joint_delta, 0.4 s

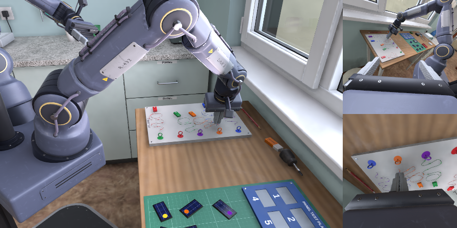R joints 52 34 24 93 -13 39 -68, 481 -417 29, 28 25 -93, -65 76 0, 1. L joints -4 15 -8 115 54 70 73, 378 51 249, -4 -93 -38, -95 -7 29, 110. Torso joints 482. Camera -228 -743 500, 69 51 -50, 60 -80 0

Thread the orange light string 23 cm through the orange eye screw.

R550512535507532483451499
